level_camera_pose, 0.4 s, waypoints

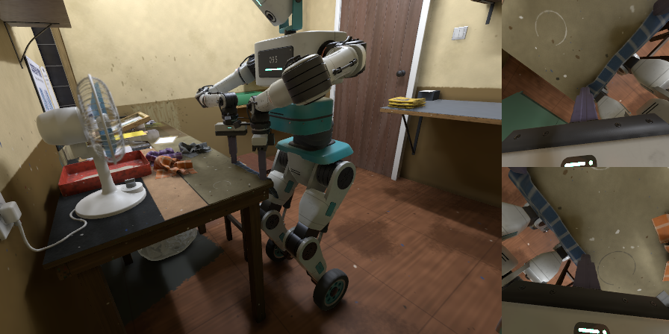R -97 368 988, 0 100 0, -99 0 16, 0. L 23 368 803, 0 100 0, 16 0 99, 0. Base. Camera 1134, -2 38 93, 100 6 0
R476592497500600500401500516000 L506592451500600500516500599000 B500500500

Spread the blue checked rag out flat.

R476593497500600501401500516000 L506593451501600500516500599002
